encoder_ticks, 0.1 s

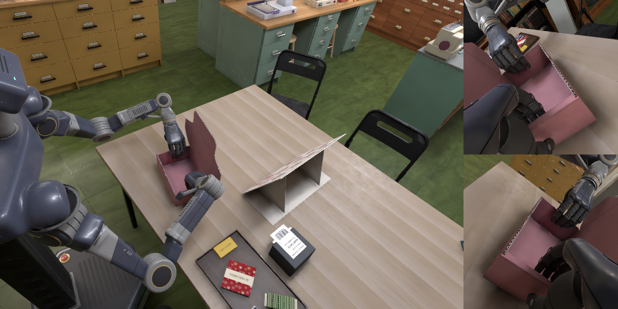R joints 38 53 -61 79 85 -81 -58, 504 -89 60, 1 13 -99, 7 99 13, 30, tips 15 24 124, 21 69 125, 4 69 125, -12 70 122, -27 72 109. L joints 29 51 -38 66 76 -100 -75, 521 141 60, -2 -14 -99, 8 99 -14, 28, tips 15 -25 125, 21 -68 125, 4 -69 126, -12 -69 122, -27 -71 110. Torso joints 466. Base. Camera 197 -702 992, 43 55 -71, 85 -52 11
2477,2650,1353,2952,3010,1122,1389,30,15,24,124,21,69,125,4,69,125,-12,70,122,-27,72,109,2376,2624,1612,2803,2913,906,1192,28,15,-25,125,21,-68,125,4,-69,126,-12,-69,122,-27,-71,110,466,0,0,2048

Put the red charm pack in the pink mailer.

2466,2679,1373,2967,3022,1103,1424,34,15,22,124,21,71,125,4,71,125,-12,72,121,-27,74,109,2386,2647,1629,2823,2926,878,1219,34,15,-23,125,21,-71,125,4,-72,126,-12,-72,122,-27,-73,110,466,0,0,2048
